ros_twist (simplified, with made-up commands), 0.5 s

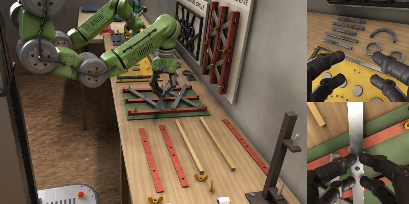R 482 -104 938, 0 0 -100, -88 47 0, 2, tips 19 -9 146, 18 10 146, -18 10 146, -18 -11 146. L 532 362 1040, 62 45 -64, 32 -89 -31, 36, tips 18 26 147, 18 -26 147, -18 -26 147, -18 26 146. Base. Camera 131 -1098 1447, 27 84 -46, 96 -28 5

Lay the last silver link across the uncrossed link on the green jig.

right_twist: {linear: {x: -0.071, y: 0.149, z: -0.030}, angular: {x: 0.00, y: 0.00, z: -0.18}}
right_gripper: {position: 0.000}
right_thumb: {thumb_x: 0.000, thumb_y: 0.002, thumb_z: -0.002}
right_index: {index_x: 0.000, index_y: -0.002, index_z: -0.002}
right_middle: {middle_x: 0.000, middle_y: -0.002, middle_z: -0.002}
right_ring: {ring_x: 0.000, ring_y: 0.002, ring_z: -0.002}
left_twist: {linear: {x: 0.000, y: 0.001, z: 0.000}, angular: {x: 0.00, y: 0.00, z: 0.00}}
left_gripper: {position: 0.036}
left_thumb: {thumb_x: 0.000, thumb_y: 0.000, thumb_z: 0.000}
left_index: {index_x: 0.000, index_y: 0.000, index_z: 0.000}
left_middle: {middle_x: 0.000, middle_y: 0.000, middle_z: 0.000}
left_ring: {ring_x: 0.000, ring_y: 0.000, ring_z: 0.000}
cmd_vel: {linear: {x: 0.000, y: 0.000}, angular: {z: 0.000}}
